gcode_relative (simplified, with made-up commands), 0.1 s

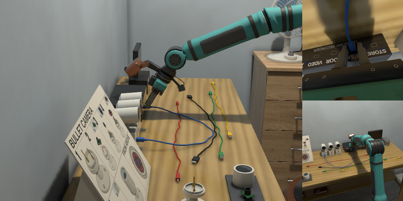R 838 274 48, 45 18 -87, -37 93 0, 25. Base. Camera 117 1820 617, 40 -86 -31, -91 -42 1

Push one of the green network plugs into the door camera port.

G91 G1 X-12.1 Y-2.6 Z11.3 A0.0 B0.0 C1.0 S24.7
